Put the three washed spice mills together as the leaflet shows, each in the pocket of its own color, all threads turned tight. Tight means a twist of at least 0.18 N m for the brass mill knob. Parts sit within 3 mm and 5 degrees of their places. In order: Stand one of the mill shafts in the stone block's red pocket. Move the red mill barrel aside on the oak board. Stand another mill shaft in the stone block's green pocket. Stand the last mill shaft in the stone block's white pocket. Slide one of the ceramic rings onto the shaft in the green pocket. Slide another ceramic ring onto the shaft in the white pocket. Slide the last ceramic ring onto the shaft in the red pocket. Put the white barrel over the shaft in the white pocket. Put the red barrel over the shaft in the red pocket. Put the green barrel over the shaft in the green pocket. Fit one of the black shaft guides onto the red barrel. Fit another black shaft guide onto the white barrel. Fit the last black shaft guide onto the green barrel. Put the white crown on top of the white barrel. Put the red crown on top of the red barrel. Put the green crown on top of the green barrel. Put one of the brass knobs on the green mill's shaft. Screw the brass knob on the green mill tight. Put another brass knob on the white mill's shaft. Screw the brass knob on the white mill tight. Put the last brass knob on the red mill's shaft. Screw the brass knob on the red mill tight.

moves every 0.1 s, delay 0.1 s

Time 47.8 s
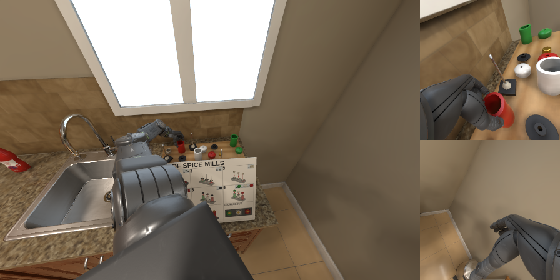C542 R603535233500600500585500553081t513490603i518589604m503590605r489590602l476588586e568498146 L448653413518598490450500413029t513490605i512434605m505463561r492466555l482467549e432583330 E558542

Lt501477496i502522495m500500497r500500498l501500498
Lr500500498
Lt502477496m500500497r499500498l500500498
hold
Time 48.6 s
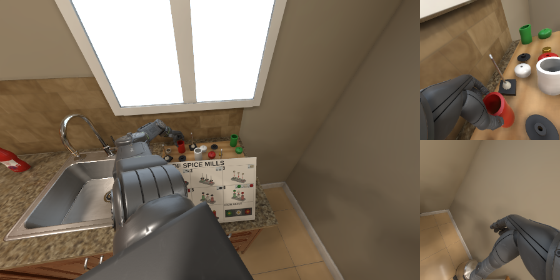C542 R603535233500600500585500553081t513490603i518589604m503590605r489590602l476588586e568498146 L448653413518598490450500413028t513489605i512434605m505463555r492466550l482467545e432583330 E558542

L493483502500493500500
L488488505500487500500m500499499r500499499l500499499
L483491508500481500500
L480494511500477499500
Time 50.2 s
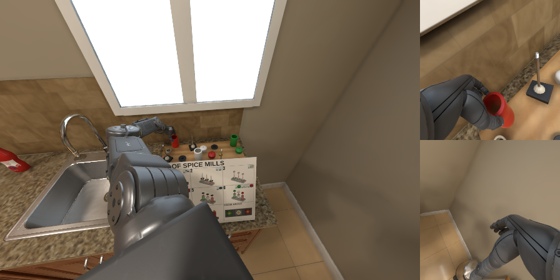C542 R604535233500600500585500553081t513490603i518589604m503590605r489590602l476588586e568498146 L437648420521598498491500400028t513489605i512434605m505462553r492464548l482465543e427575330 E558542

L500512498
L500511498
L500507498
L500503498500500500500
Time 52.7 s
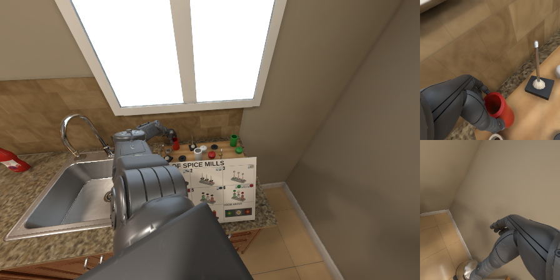C542 R603535233500600500585500553081t513490603i518589604m503590605r489590602l476588586e568498146 L437653420521598498491500400036t512494605i513427606m505464562r492466555l482467549e430580331 E558542

L501483498500499499500
L507477499500496498500
L516476498500492496500
L528475498500486494500
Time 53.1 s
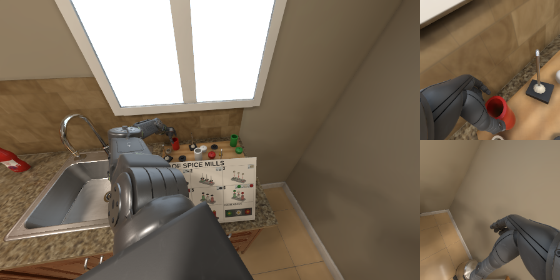C542 R603535233500600500585500553081t513490603i518589604m503590605r489590602l476588586e568498146 L438648420522598498493500400039t512496605i513425606m505464562r492466555l482467550e428576330 E558542

L539476496500482492500e491463502
L548475495500480490500e492477500
L550475494501479489500e490494493
L547472496502479489500e491508491
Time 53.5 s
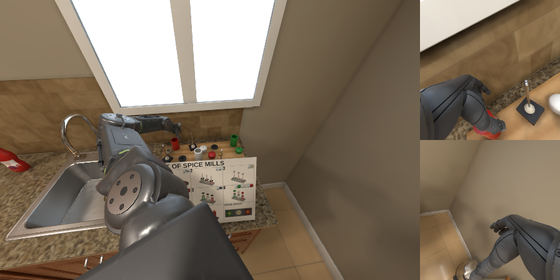C542 R604535233500600500585500553081t513490603i518589604m503590605r489590602l476588586e568498146 L450641420530595503512499401039t512496605i513425606m505464562r492466555l482467550e424565331 E558542

L541473497503479490500e493517490
L533477499503483492500e497519492
L524483499503487494500e499516494
L514490499
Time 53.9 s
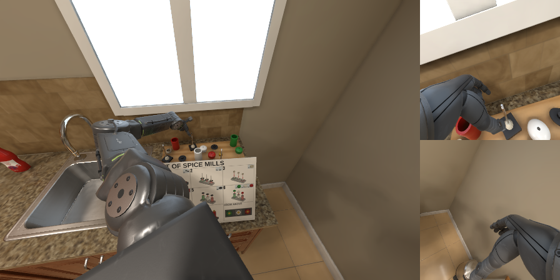C542 R603535233500600500585500553081t513490603i518589604m503590605r489590602l476588586e568498146 L464633419538592512532499405039t512496605i513425606m505464562r492466555l482467550e422568328 E558542

L507495499501496498500
hold
hold
hold
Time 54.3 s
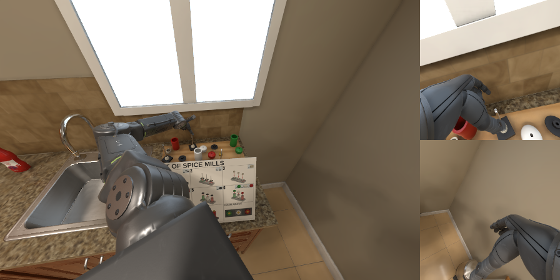C542 R603535233500600500585500553081t513490603i518589604m503590605r489590602l476588586e568498146 L466632420539591515537499407039t512496605i513425606m505464562r492466555l482467550e422570328 E558542

hold
L499507498e502506500
L499516498e504513499
L499531498
L500544498
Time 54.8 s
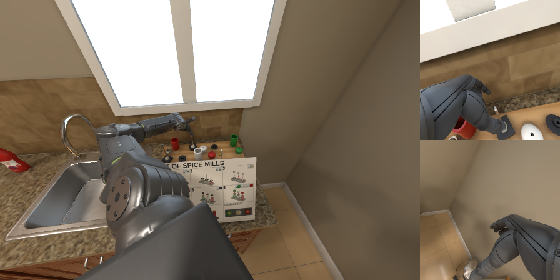C542 R603535233500600500585500553081t513490603i518589604m503590605r489590602l476588586e568498146 L466635420539591515537499407039t512496605i513425606m505464562r492466555l482467550e423572328 E558542

L500554498
L500556498501500500500
L500541498
L501523498
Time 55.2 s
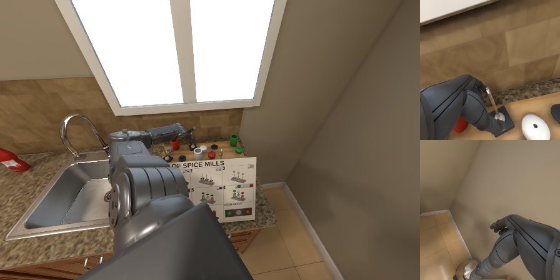C542 R603535233500600500585500553081t513490603i518589604m503590605r489590602l476588586e568498146 L466652420539591515537500407039t512496605i513425606m505464562r492466555l482467550e427579329 E558542

hold
hold
hold
hold
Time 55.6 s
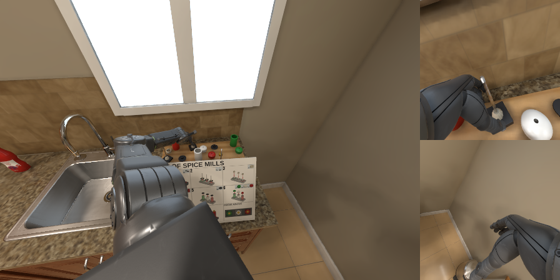C542 R603535233500600500585500553081t513490603i518589604m503590605r489590602l476588586e568498146 L466655420539591516537500407039t512496605i513425606m505464562r492466555l482467550e430583329 E558542

Le501492505
Le502483510
Le504475514
Le506473516
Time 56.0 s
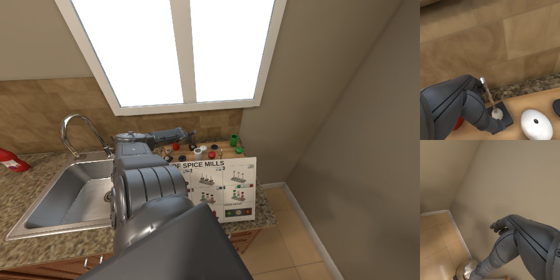C542 R603535233500600500585500553081t513490603i518589604m503590605r489590602l476588586e568498146 L467656420539591516537500407039t512496605i513425606m505464562r492466555l482467550e430581330 E558542

Le508473516
hold
hold
hold
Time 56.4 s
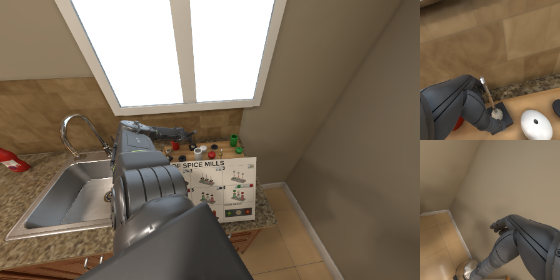C542 R603535233500600500585500553081t513490603i518589604m503590605r489590602l476588586e568498146 L467655420539591516537500407039t512496605i513425606m505464562r492466555l482467550e432574334 E558542

hold
hold
L499505498
L499512499
L499521499
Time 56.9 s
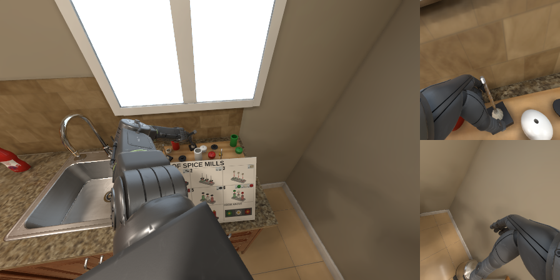C542 R603535233500600500585500553081t513490603i518589604m503590605r489590602l476588586e568498146 L466656420539591516537500407039t512496605i513425606m505464562r492466555l482467550e432573335 E558542

L500527499
L500527499
L501523498
L501514498
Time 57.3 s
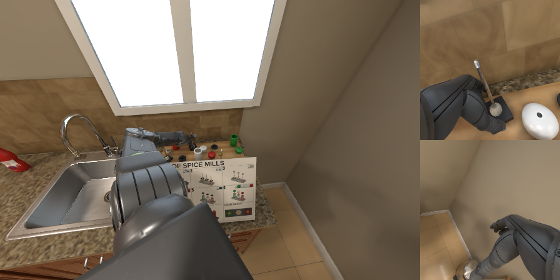C542 R603535233500600500585500553081t513490603i518589604m503590605r489590602l476588586e568498146 L466663420539591516537500407039t512496605i513425606m505464562r492466555l482467550e435581333 E558542

hold
hold
hold
hold
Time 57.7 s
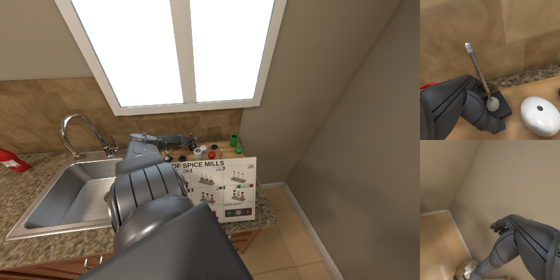C542 R603535233500600500585500553081t513490603i518589604m503590605r489590602l476588586e568498146 L466667419539591516537500407039t512496605i513425606m505464562r492466555l482467550e437585333 E558542

Lt500496500i500503500
hold
Li500504500
Lt500497500i500504500
Lt500497500i500504500
Lt500501500i500499500
Lt501493500i501507500m500500499l500500499
Lt501483498i501517498m500500497r500500498l500500498
Lt502476496i502524496
Lm500500497r500500497l501500498
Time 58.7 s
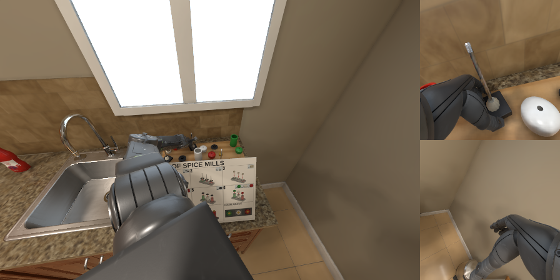C542 R603535233500600500585500553081t513490603i518589604m503590605r489590602l476588586e568498146 L466667420539591516537500407031t513491605i513431606m505464561r492466554l482467549e437585333 E558542

Lt501475495i502526494m500500497l501499498
Lr500500498
Lm500500497r500500498l500500498
Lt502475495r500500498l500500498
hold
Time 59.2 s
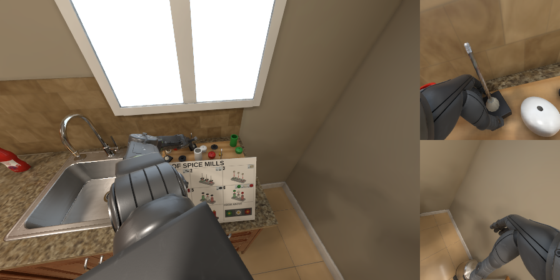C542 R603535233500600500585500553081t513490603i518589604m503590605r489590602l476588586e568498146 L466667420539591516537500407030t512490605i511432605m505463556r492466551l483467546e437585333 E558542

Lm500500498r500500498l500500498
L499498499500501500500
L499493499500503500500
L499485499500507500500t501474495m500499498r500499499l500499499
L500473499500512500500
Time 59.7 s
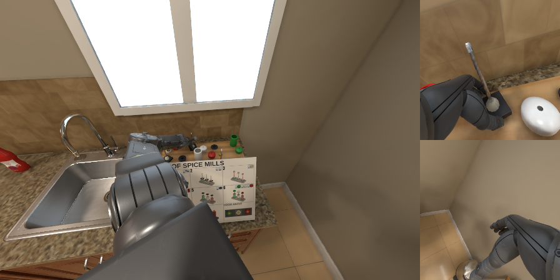C542 R603535233500600500585500553081t513490603i518589604m503590605r489590602l476588586e568498146 L466666420539591515535500406030t513490605i511432605m505463554r492466549l482467544e437585333 E558542

L503465498500517500500e499449519
L504466497500517500500e505448520
L499471498500513500500r499499499l500499500e509455518
Re500500501 L495476498501509500500e507466511
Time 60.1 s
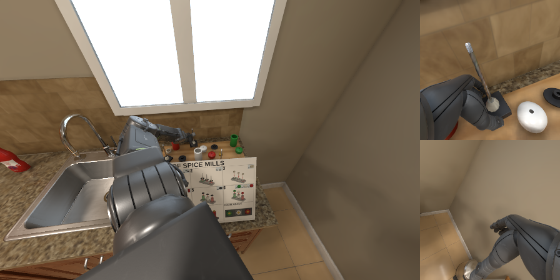C542 R603535233500600500585500553081t513490603i518589604m503590605r489590602l476588586e568498146 L468657419542591508519500402030t512490605i511432605m505462552r492466548l482466543e437572337 E558542

L493480498501508500500e501476505
L494483496500508500500
Re500500501 L496484494499510500500
L497481492498514500500
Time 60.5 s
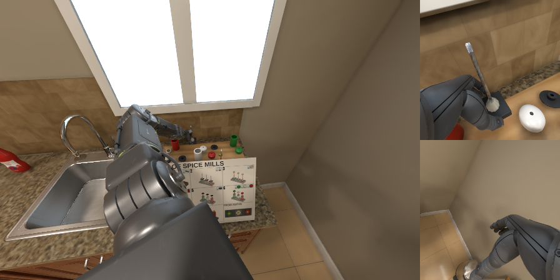C542 R603536233500600500585500553081t513490603i518589604m503590605r489590602l476588586e568499146 L467652419542590506510502401030t512490605i511432605m505462552r491465547l482465543e438564340 E558542

L498479488498519501500
L497479483499522501500t500475495r500499499
L497482480500524500500
L497488477500525500500
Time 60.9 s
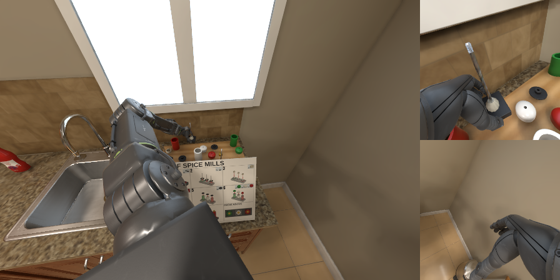C542 R603535233500600500585500553081t513490603i518589604m503590605r489590602l476588586e568498146 L466645416542591496490500400030t511490605i511432605m505462552r491464547l482465543e435558339 E558542

Re501500501 L497492475500525500500e493496496
L497497473500525500500
L498500471500525499500
L497503469500525499500
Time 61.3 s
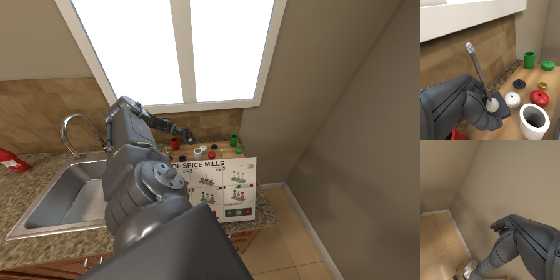C542 R603535233500600500585500553081t513490603i518589604m503590605r489590602l476588586e568498146 L465643408539591485464501407030t510490605i511432605m505462552r491464547l482465543e433556338 E558542

L498504469500525499500
L498504469500525500500
L498505469500525500500
L497505469500525500500
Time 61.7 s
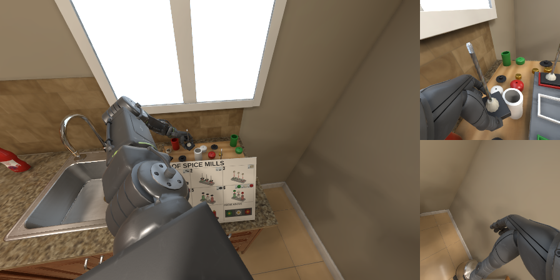C542 R603535233500600500585500553081t513490603i518589604m503590605r489590602l476588586e568498146 L465645398534591475440501420030t510490605i511432605m505462552r491464547l482465543e432556338 E558542

L498505469500525500500
L498504470500525500500
L498504469500525500500
L498504469500525499500t503475495
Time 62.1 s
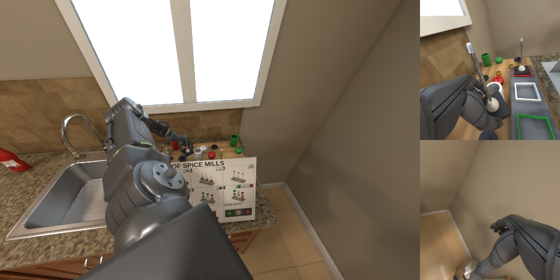C542 R603535233500600500585500553081t513490603i518589604m503590605r489590602l476588586e568498146 L464647389526591467421501439030t510490605i511432605m505462552r491464547l482465543e433557338 E558542

L498504468500525499500
L498504468500525499500
L498505469500525500500
L498508471500524500500
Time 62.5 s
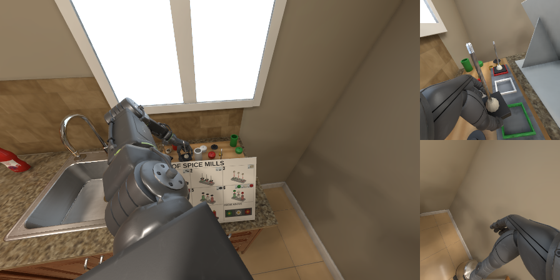C542 R603535233500600500585500553081t513490603i518589604m503590605r489590602l476588586e568498146 L463648379517591462407502463030t511490605i511432605m505462552r491464547l482465543e433557338 E558542

L499512475499522500500
L499515482499518500500
L500515490500513500500
L500511495
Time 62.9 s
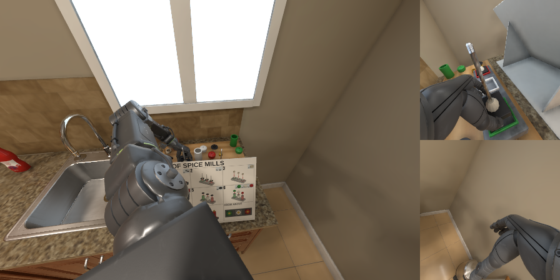C542 R603535233500600500585500553081t513490603i518589604m503590605r489590602l476588586e568498146 L462652372507590458401502486030t511490605i511432605m505462552r491464547l482465543e435560339 E558542

L500505497
hold
hold
hold
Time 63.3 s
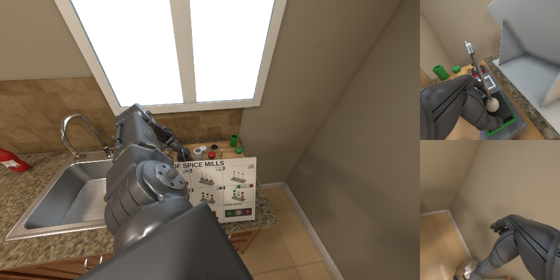C542 R603535233500600500585500553081t513490603i518589604m503590605r489590602l476588586e568498146 L462655371506591458400502490030t511490605i511432605m505462552r491464547l482465543e437563340 E558542

L500500499
L500504499499499500500
L500508499498499500500
L500511498
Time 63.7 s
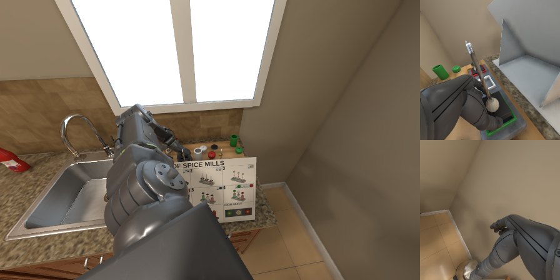C542 R603535233500600500585500553081t513490603i518589604m503590605r489590602l476588586e568498146 L462655371506590458401502490030t511490605i511432605m505462552r491464547l482465543e437563340 E558542

L500511498
L500508498
hold
hold
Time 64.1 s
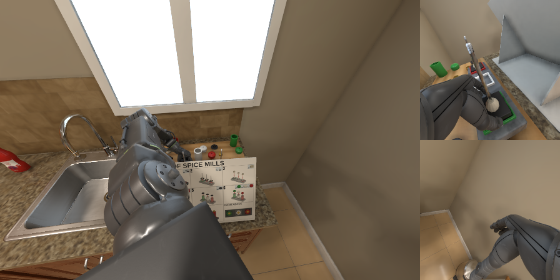C542 R603535233500600500585500553081t513490603i518589604m503590605r489590602l476588586e568498146 L462659371506590456401502489030t511490605i511432605m505462552r491464547l482465543e440567340 E558542

hold
hold
Lt501487499i502513499
Lt499500500i500501500
Lt500501500i500499500
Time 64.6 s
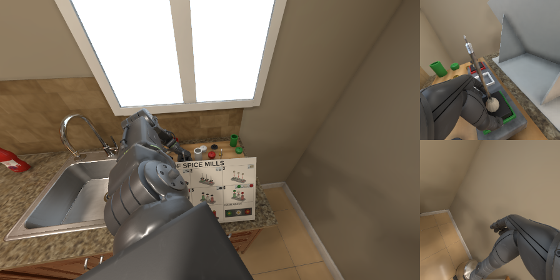C542 R603535233500600500585500553081t513490603i518589604m503590605r489590602l476588586e568498146 L462659371506590457401501489031t511490605i512432605m505462552r491464547l482465543e440567341 E558542

Lt500501500i500499500
Lt500501500i500498500
Lt500502500i500498500
Lt501504500i500496500m500501504r500501503l500501502
